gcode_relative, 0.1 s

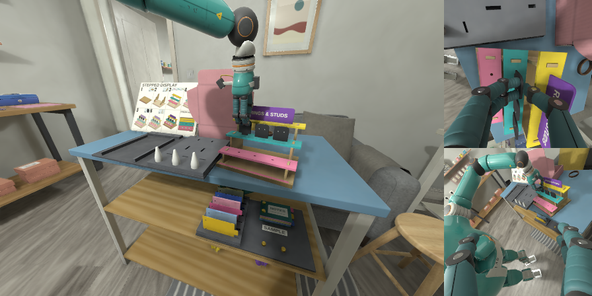R 382 -94 411, -8 83 -55, 88 -20 -43, 126, tips 0 -75 146, 12 74 147, -12 74 147. L 552 352 139, 23 7 -97, 93 27 24, 0, tips 0 12 146, 12 -4 144, -12 -3 143. Base. Head 46 23. Camera 172 66 250, 64 66 -40, 72 -70 0

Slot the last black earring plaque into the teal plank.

T2 G91 G1 X0.0 Y-0.1 Z-2.0
